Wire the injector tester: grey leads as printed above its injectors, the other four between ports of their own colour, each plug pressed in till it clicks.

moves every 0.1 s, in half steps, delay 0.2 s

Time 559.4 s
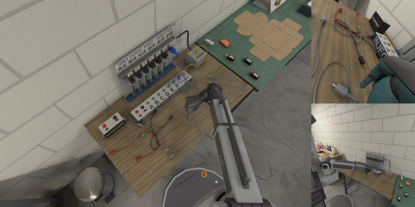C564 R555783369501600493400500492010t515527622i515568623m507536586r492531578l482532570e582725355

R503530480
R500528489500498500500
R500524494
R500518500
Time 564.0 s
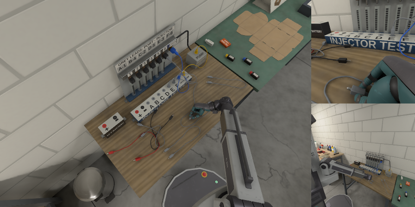C564 R559791362452573451428500570000t515540621i516562622m507532570r492528564l483531556e600745347

Rt503517493
Rt503518492i502480494
R497500500t503519492i503479494
R499494499
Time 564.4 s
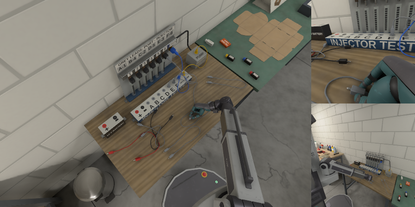C564 R559791362451572450428500570000t516540621i516563622m507532570r492528564l483531556e601746348

R499486499t503520491
R499474501
R496458501
R493444504499502499500
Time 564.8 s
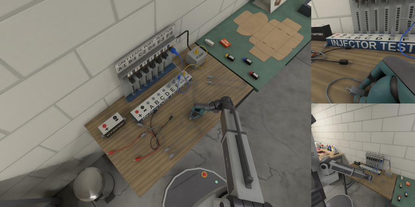C564 R559790362451572450428500570000t515538622i517561622m507532570r492528564l483531556e601745347

R480428511499514496500t504522490
R465418524499528493500
R448414535499540490500
R436416544499550487500
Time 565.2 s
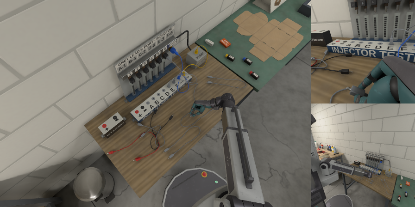C564 R557778363451572452431501572000t515538622i517561622m507532570r492528564l483531556e599734346

R426422548500556486500
R422430552501558484500
R422438552500560483500
R422444549499560484500
